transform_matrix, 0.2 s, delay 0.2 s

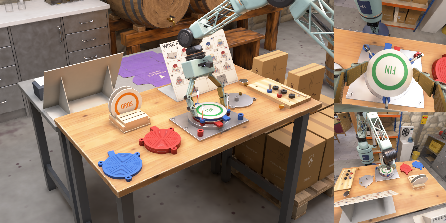R 742 320 42, -44 1 -90, 1 100 0, 158. Camera -432 1355 899, 72 -49 -48, -57 -82 -2
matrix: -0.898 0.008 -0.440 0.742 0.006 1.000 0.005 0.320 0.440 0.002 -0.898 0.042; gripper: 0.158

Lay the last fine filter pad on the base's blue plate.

matrix: -0.898 0.008 -0.440 0.742 0.006 1.000 0.005 0.320 0.440 0.002 -0.898 0.040; gripper: 0.176
